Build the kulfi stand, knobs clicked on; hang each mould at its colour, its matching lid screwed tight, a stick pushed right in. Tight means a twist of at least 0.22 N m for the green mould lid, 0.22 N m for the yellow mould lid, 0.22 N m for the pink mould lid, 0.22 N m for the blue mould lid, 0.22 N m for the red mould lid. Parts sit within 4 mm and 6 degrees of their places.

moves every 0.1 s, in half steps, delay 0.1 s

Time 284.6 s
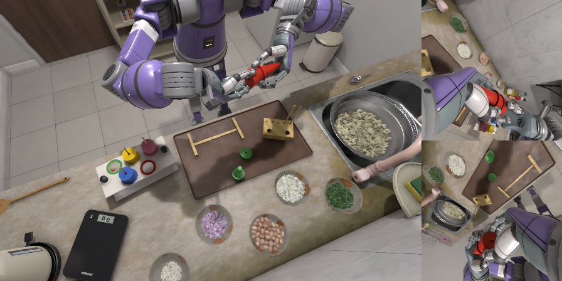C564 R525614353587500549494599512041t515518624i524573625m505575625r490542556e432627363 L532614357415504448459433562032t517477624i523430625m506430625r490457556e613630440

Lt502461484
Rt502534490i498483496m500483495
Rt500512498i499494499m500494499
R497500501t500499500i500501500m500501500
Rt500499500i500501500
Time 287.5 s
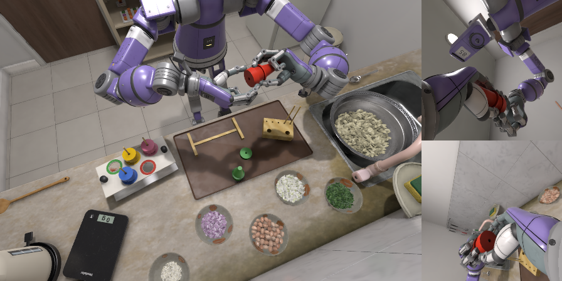C564 R525614352587500550548525416047t516512625i524575626m506573626r490540566e413648375 L532614357411497454538549422032t511476624i523431625m506429625r490457556e600646425

R499500502500500500500t504544485i498479494m499480492 L500502500
Rt504541486i498478494r500500497 L500502500498500499500
R500498500507500504500t504543485i498475493m500478492r500500497 L500500500486500492500
R503498499514500508500t503539487i498476494m500480493 L500500500472500484500t508461484
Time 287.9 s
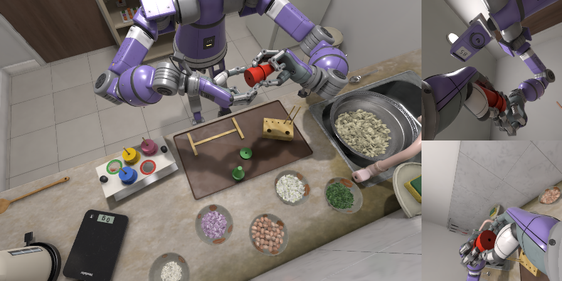C564 R525614353587500550548525416041t515517624i524575625m506572625r490540563e413648376 L532614357411496454538548421032t512477624i523431625m506429625r490457556e600646425

R503498499521500512500t504532491i498481495m500484495r500500497 L500500500458500473500
R500500500528500516500t507536489i497481495m499482494 L500502500447500467500
R500500500531500518500t510540487i497479494m499480493r500501497 L498500499441500466500
R500500500529500517500t513544484i496477493m499478491 L501500498441500466500
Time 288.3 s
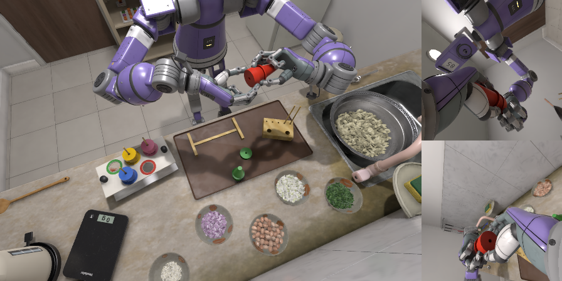C564 R525614353587500550545541421041t509517624i525573625m506572625r490540559e413645374 L532614357411498455544516412032t517477624i523431625m506430625r490457556e599640422

R500500500523500513500r500501498 L501500498456500472500
R500498500516500509500t516543484r500501499 L500500500472500481500t497461484i499523492m500518493
R500500500497500498500t517543484r500501499 L500500500507500504500
Lt491461484
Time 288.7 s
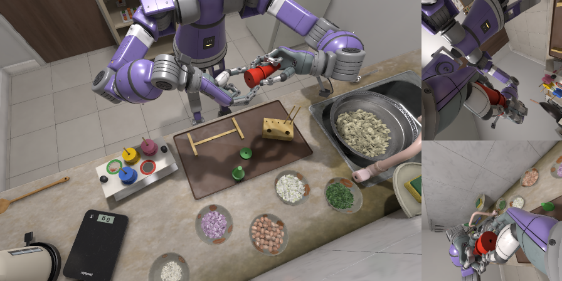C564 R525614352587500549540557429040t506518624i525573625m506573625r490542557e415642372 L532614357411500455544478413031t524477624i522430625m505433624r490457556e600635421

Rt518543484i496476493r500501499
hold
L500502500498500499500t491461484
R500500500500500500500t513532492i498483496m500484495
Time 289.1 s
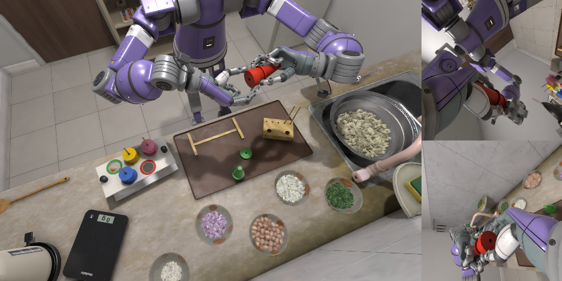C564 R525614352587500549542553426040t510517624i524573626m506572625r490543556e414643372 L532614357411499455545487411031t522477624i523430625m505432625r490457556e599636421

R500500500488500493500t504510499i499495499m500495499
R500500500479500488500t500499500i500501500m500501500 Lt491461483i498522492
R500500500486500492500t500499500
Rt502499500i500502500m500501500
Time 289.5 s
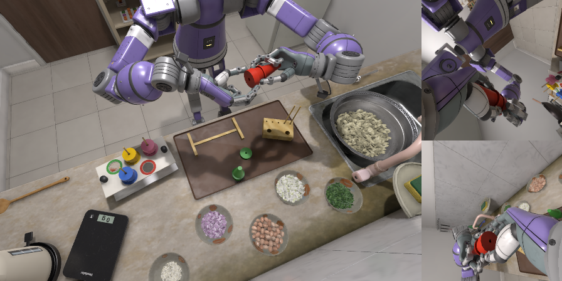C564 R525614352587500549544544422043t508516624i524574626m506574625r490543555e414645373 L532614357411499455544487411032t516477624i523431625m505430625r490457556e599636421

R500500500500500500500t503498500i500502500m500503500 Lt503461485i498519493m500521491
R498500499t504494500i500506500m500506500r500499502 L501500503
R493500496t506490500i500511500m500511500r500498506 L506500506t510462486i498517494m500522491
R488500493t507491500i499509500r500498508 L512500507t511461485
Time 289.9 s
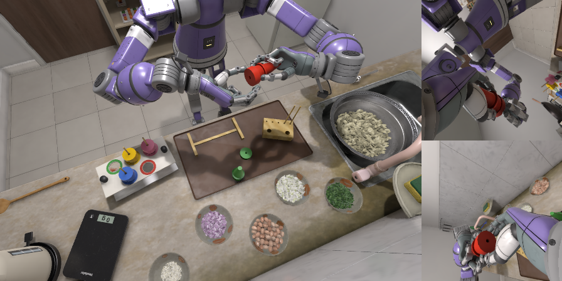C564 R525614352587500550545541421049t509512624i524577626m506577625r490543556e413645374 L532614357411499455544487411031t505477623i524434624m506429625r490457556e599636421

R488500493t504497500i499504500r500498506 L516500509
R488500493t501502500r500499504 L516500509t511461485
Rr500500503 L510500506
Lt511460485
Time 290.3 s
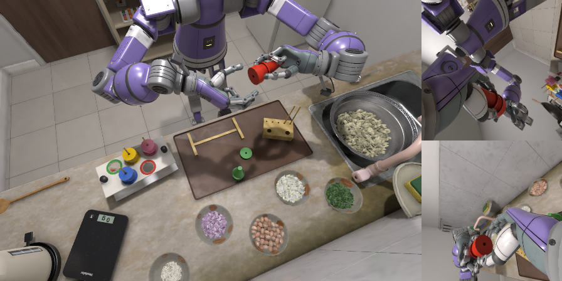C564 R523614351587500550545541421064t515506624i523585626m506585625r490540564e412645375 L535614359411499455545486412031t507477623i525434624m508429625r490457556e601636423

hold
hold
Lt510460484i496518494
Rt500498501i499504500m500494498
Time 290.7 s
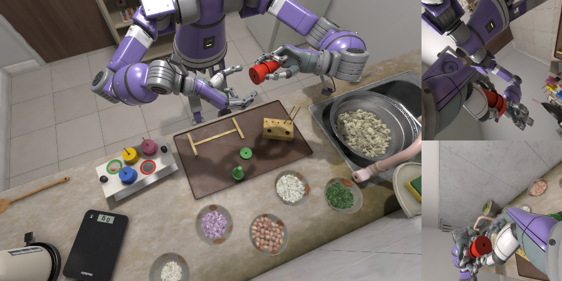C564 R522614351587500550545542421062t515508624i523585626m506585625r490540566e412645375 L536614359411499455544486411031t510477623i525433624m508429625r490457556e601636423

Rt501491501i497511500m499475487
Rt501485500i494517499m499463469
Rt500484498i493516498m501468456
Rt500489498m501484465
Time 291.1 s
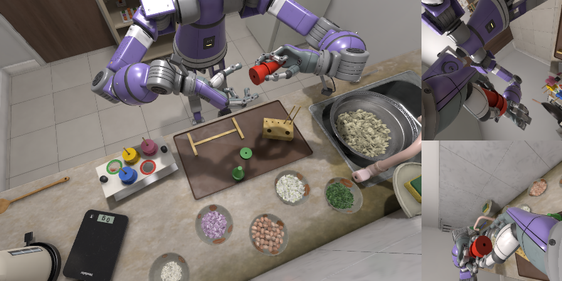C564 R522614351587500550545542421064t515499625i520597626m505559610r490540566e412645375 L536614359411499455544486411032t514478624i523432625m507430625r490457556e601636423

Rm501496486
Rm500499494
hold
hold
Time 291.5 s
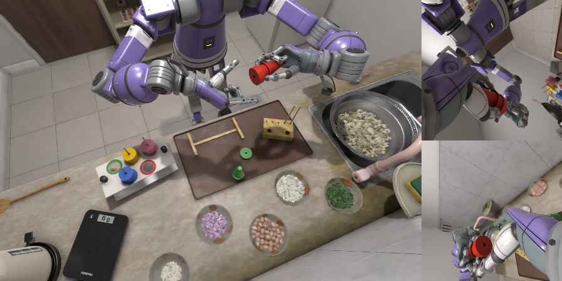C564 R522614351587500550545542421071t515488623i515604624m506544578r490540566e412645375 L536614359411499455544486411032t514478624i523432625m507430625r490457556e601636423

R506504501496498500500t500508502i500497501 L507498500497500498500t507459484i498520493
R514512503490494501500t500513501i500492501 L514498499491498492500
R526522508485490503500t500515500i500488501 L529500498483494486500
R537530512476488505500t500512495i500490500 L540500498477492480500
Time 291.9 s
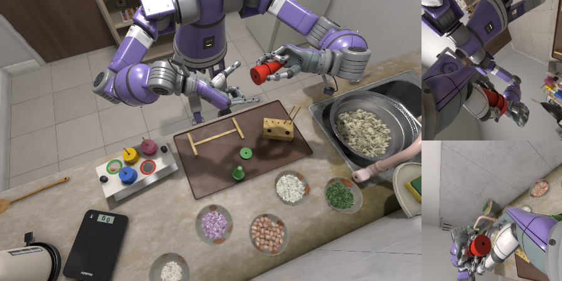C564 R524616351586502551546539420062t515495624i515600626m506543575r490540566e413646374 L537614359411500455545482412032t515478624i524432625m507430625r490457556e602635423

R548540516468484507500t500511489i500494498 L552498498470492476500
R556546518462482510500t501511484i500493490 L559498497464490470500
R558548519460482514500t501510487i501489482 L562500496462490469500
R560546523458484517500t501511492i501490484 L564498497462490469500
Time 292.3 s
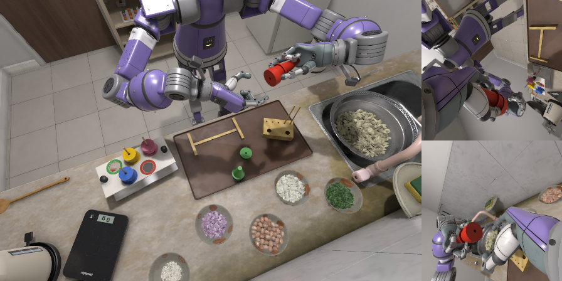C564 R533624354579519558554524419038t516512614i515587623m506543575r490540566e422649371 L548614358414505449544456422032t515478624i524432625m507430625r490457556e605631427

R560546523456488521500t501510497i501491491 L564500497463490467500
R559546522458490524500t501511499i501490498 L561500498463488467500
R557546521459494527500t500508500i501488500 L562498496462488469500
R556544523461496528500t500505500i501490500 L562498496462490469500
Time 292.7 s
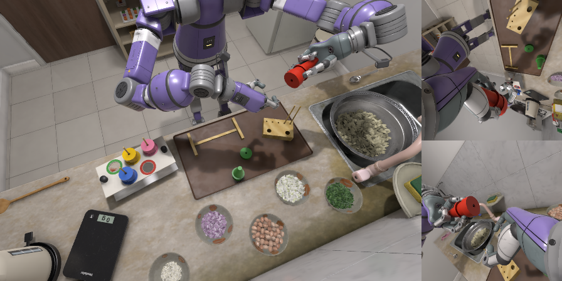C564 R546636359567549556561507421018t517525606i517573608m506543575r490540566e433647367 L562614357421509440536427442032t515478624i524432625m507430625r490457556e610626434

R556542523464498530500t500503500i500495500e564464481 L561500498462490469500
R558542524464500535500t500499500i500499499 L561500498462490469500
R556542523467502537500t500500498i501493497m500501498r500500499 L554502499469490473500
R555542525468502539500t500498500i500498500m500501500r500499500 L545500498473492478500
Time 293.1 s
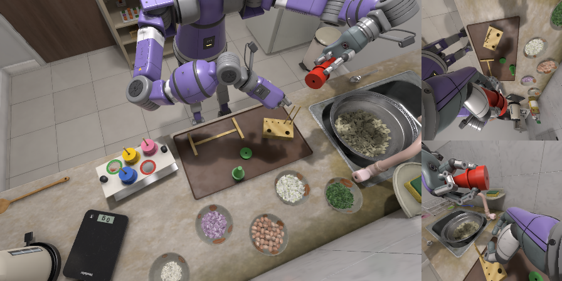C564 R557646363552576539562499421008t517530606i518564608m506543574r490540566e447640363 L575614356427508432520407468032t515478624i524432625m507430625r490457556e614625443

R556542523468502539500t500501500i500499500 L532500497481494485500
R554540522468500539500t501510497i501493497m500500499r500500498 L519502499487496490500
R554542522470500540500t500501501i500501501m500500501r500501500 L510502499
R550540522473502540500t500500501m500500501e602458531
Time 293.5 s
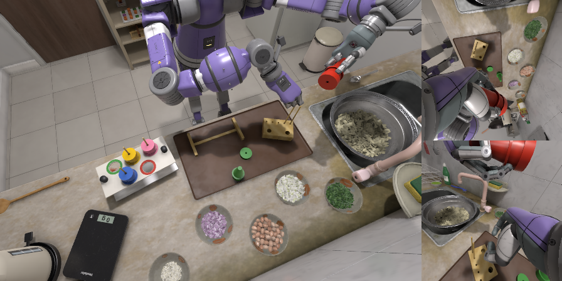C564 R569656368526595519562499421005t517532605i518560606m506544574r490540565e469632363 L583614355431506428509402484032t515478624i524432625m507430625r490457556e616626448

R544536520476502534500e591454534
R535528515480500528500r500500501e571456534
R525520509486500520500e551470527
R515510506491500511500
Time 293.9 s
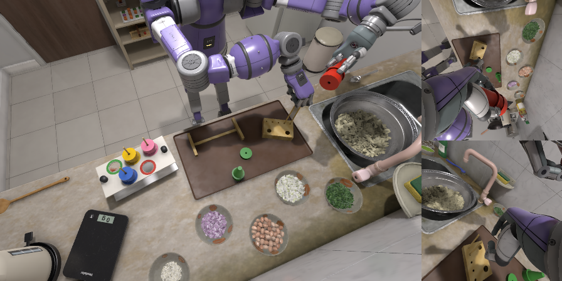C564 R577665371500600501561500421006t517532606i518563608m506544574r490541566e488623370 L584614355432506427508402484032t515478624i524432625m507430625r490457556e616626448

R507506504
hold
R500500500
R500500500500500500500
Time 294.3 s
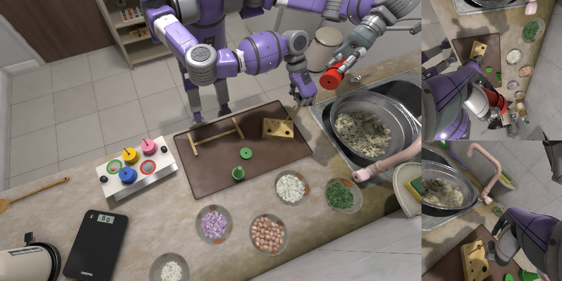C564 R579666372495600497561500421006t517532606i518563608m506544574r490541566e493621373 L583614355432506427508402484032t515478624i524432625m507430625r490457556e616626448

R500502500
R500506500
R500512500
R500522500
R500532500498498499500
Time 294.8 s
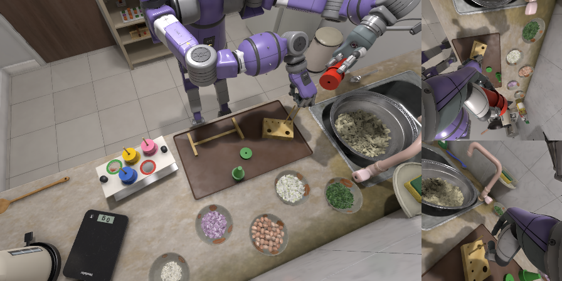C564 R579667371495600497561500421006t517532606i518563608m506544574r490541566e493622373 L583614355432506427508402484032t515478624i524432625m507430625r490457556e616626448

R498540499
R496544500t500503500i500497500
R497540501t500505500i500495500
R498532499i500495500
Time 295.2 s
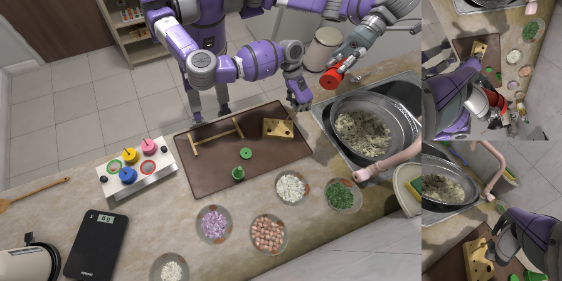C564 R579675371495600496562500421005t517532606i518562608m506544574r490541566e492626372 L583614355432506427508402484032t515478624i524432625m507430625r490457556e616626448

R498518499i501494500
R500506500i501494500
Rt500501500i501494499
Rt500499500i500498499
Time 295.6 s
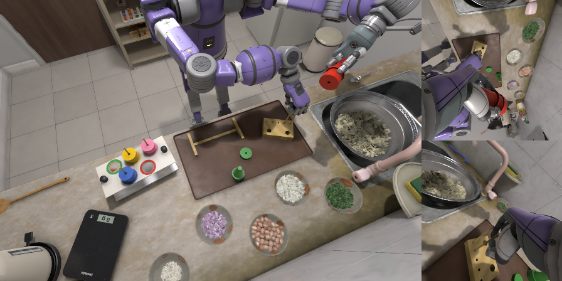C564 R578680371495600496562500421000t517537606i519555609m506544574r490541566e492629373 L583614355432506427508402484032t515478624i524432625m507430625r490457556e616626448

Rt500500498i500498498m500500499r500500499
Rt501503497i501496497m500500497r500500497
Rt501505497i501495497
Rm500500497r500500497
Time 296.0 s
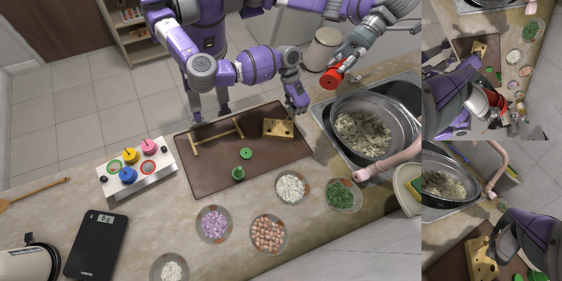C564 R578680371495600496562500421000t517536605i519553607m506544573r490541565e492629373 L583614355432506427508402484032t515478624i524432625m507430625r490457556e616626448

Rt501506498i501495498m500500497r500500497 Lt507459484m498521491
Rm500500497
Rt500504498m500500497r500500497
R500494500t500504498m500500497
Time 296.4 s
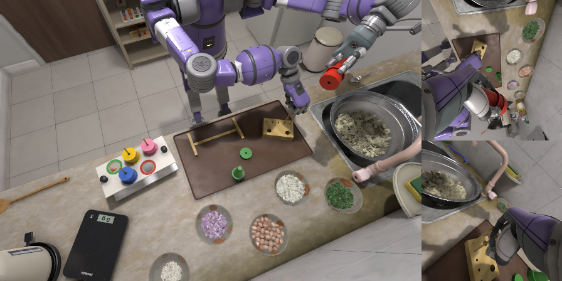C564 R578680371496600496562500421000t518537605i520553608m506544569r490541561e492629373 L583614355432506427508402484032t518478624i524431625m506431625r490457556e616626448

R500484500m500500497r500501497 Lt502460483m500520491
R500468500m500500497r500501497e498476499
R497454501503500499500
R490444497510504494500m500501498r500501498
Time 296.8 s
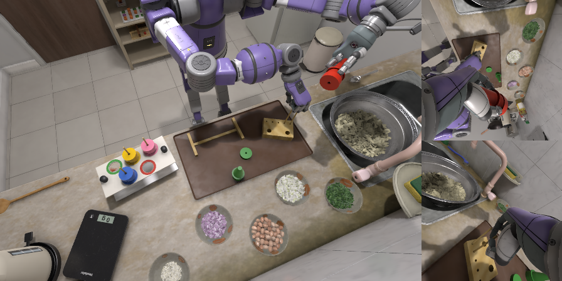C564 R579676371496600496562500421000t518537606i520553608m506544565r490542558e492627372 L583614355432506427508402484032t519478624i524431625m506431625r490457556e616626448

R482444492518508492500e467474481 Lt501460484
R468446484529514486500e453478473
R457450478536518481500t501505498m500501499r500501500e437496469
R449454476541520480500t501506498i500495497e427510470
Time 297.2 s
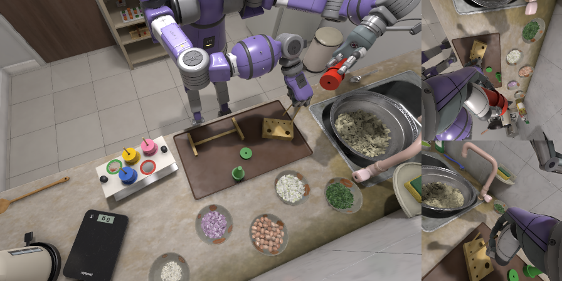C564 R575664370502600509557506418000t518537605i520552608m506545564r490542556e485621369 L584614355432506427508402484032t518478624i524431625m506431625r490457556e616626448

R446456474545522482500i500494497
R445460475546522485500
R445460475547522486500t501506497
R445458475547524486500
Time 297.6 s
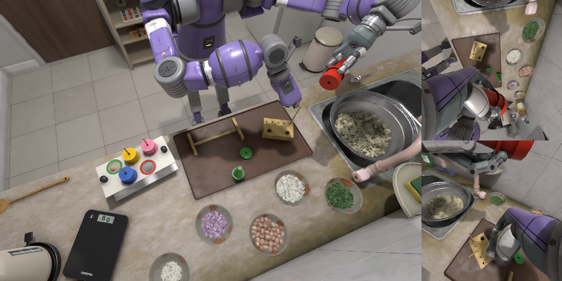C564 R564654366520590538546526415000t518537606i519553608m506546563r490543556e470624363 L583614355432506427508402484032t517477624i524431625m506431625r490457556e616626449

R445458475546524487500 L497498501t501460484
R442458476547526490500 L495498504498502496500
R442458476548528493500 L491500508494504494500
R442460476547528495500 L481500512491506492500
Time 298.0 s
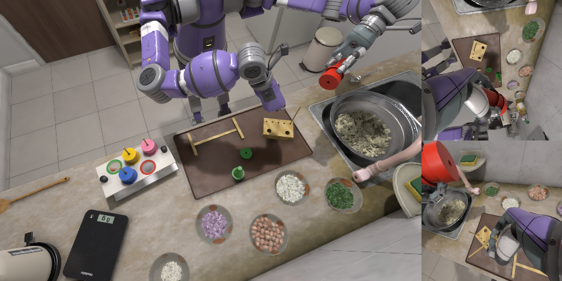C564 R553644362537570561534551421000t518537606i519552608m506545563r490543556e457628361 L583614356431506428507401485032t516477624i524431625m506430625r490457556e616626449

R444458477544528495500 L473500519487510490500
R441458478544530495500e446498501 L464500526483514486500
R442456481543532497500 L458500529479516484500
R442456481542534499500 L455500530478518483500
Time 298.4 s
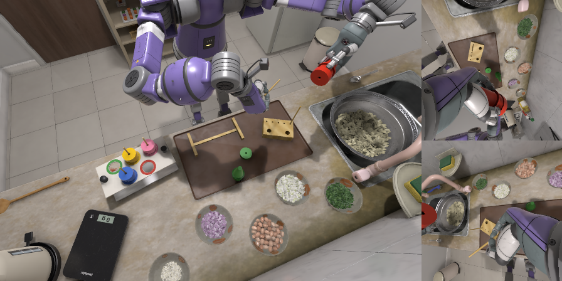C564 R541634357555545571521574436000t518537606i519552608m506545563r490543556e445629361 L577614360427505432499400494032t515477624i524431625m506430625r490457556e617627453

R440456480542536499500 L456500532476518482500
R441456482539536500500 L457500531478518483500
R441456482537534500500 L458500529478518483500e505496524
R447460484532532500500 L458500524481516485500
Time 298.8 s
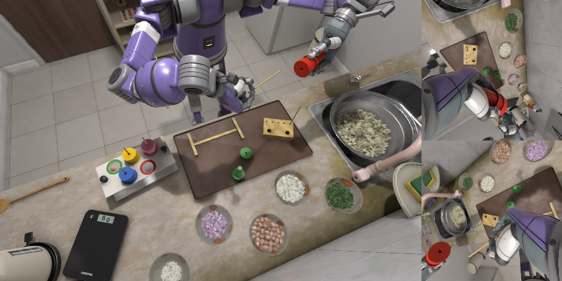C564 R529624353574523564507591459000t518537606i519552608m506545563r490543556e434629363 L567614367419504441486402512032t515477624i524431625m506430625r490457556e618628458

R454464488528528500500 L461498519485512487500
R467472493521520500500 L467498509489508491500
R481484494512512500500 L475500499493506496500
R491494495505506499500 L485500498
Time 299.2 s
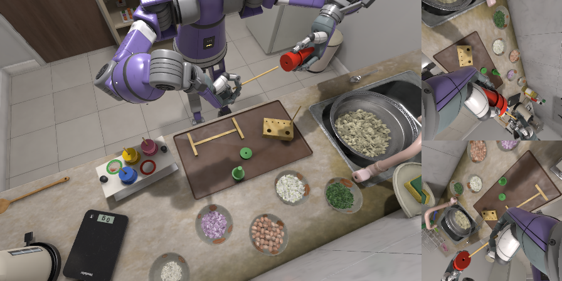C564 R519616350586511550501597478000t518537606i519552608m506545563r490543556e425628365 L559614371415506448478406526032t515477624i524431625m506430625r490457556e619628460

L496500500
hold
hold
R502500501500498500500 L499498495502502497500
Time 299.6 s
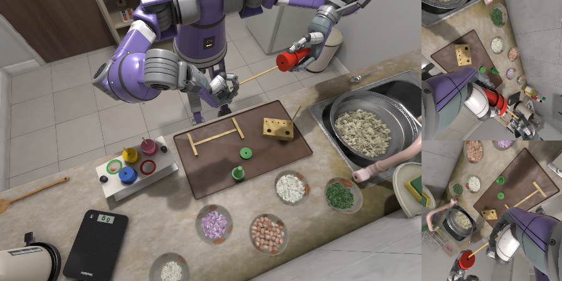C564 R518615349587509548501598480000t518537606i519552608m506545563r490543556e424628365 L557614371414506449478406527032t515477624i524431625m506430625r490457556e618628459

L495498493503504495500
R500500500499498502500 L493498492505504496500
R500500500499496502500 L492498493505502496500
L491498492
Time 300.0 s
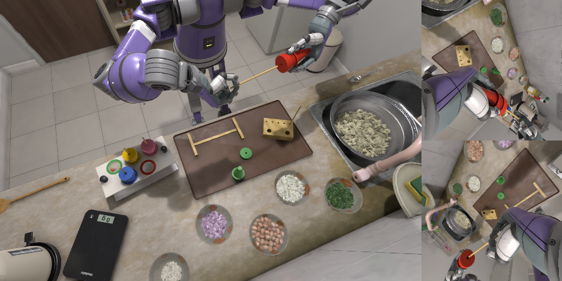C564 R518615349586510549500598480000t518537606i519552608m506545563r490543556e425627365 L556614369413509452476406525032t515477624i524431625m506430625r490457556e618628456

L488500493
L488500493
L488500493
L491500495
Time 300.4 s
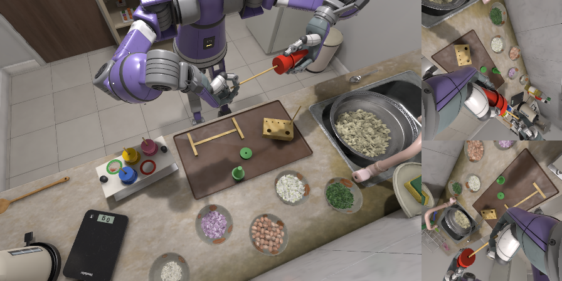C564 R518615349586510550500598480000t518537606i519552608m506545563r490543556e425627365 L553613368413510452475406525032t515477624i524431625m506430625r490457556e617627452

hold
hold
hold
L497500498
L493500496
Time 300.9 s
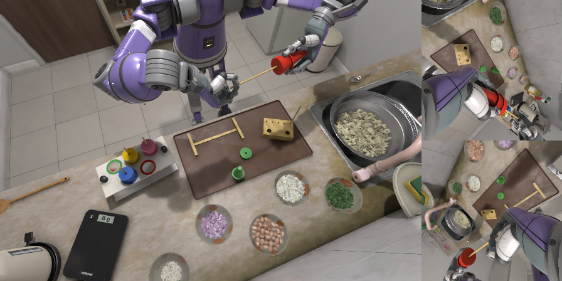C564 R518615349586510550500598480000t518537606i519553608m506545563r490543556e425627365 L553613368413510452475406525032t515477624i524431625m506430625r490457556e617627451

hold
hold
hold
Rt501508497i502492495m500499501
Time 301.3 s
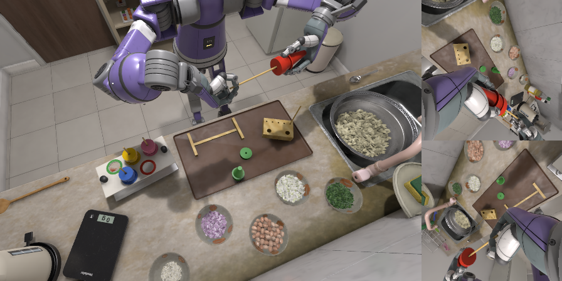C564 R518615349586510550500598480000t518537606i519553608m506546563r490543556e425627365 L552614367413511452475406525032t514477624i524431625m506430625r490457556e617627451

R503500502t502514492i503486490m500499502r500499501
Rt503521487i504480484m500499501 Lt505460484i497520494m499522490
R505500503t503521486i503480483
Ri504479483m500501499r500501499
